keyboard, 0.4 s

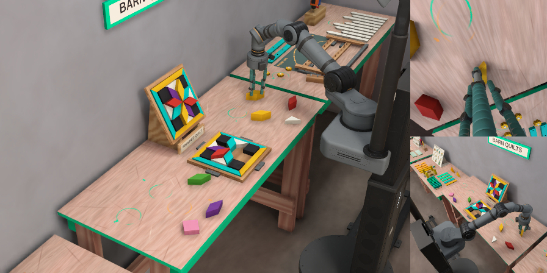R 247 1330 2403, 0 100 0, -97 0 24, 46. Base. Camera 1377, 0 55 83, 100 0 0

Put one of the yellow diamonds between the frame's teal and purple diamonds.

> f1 x7
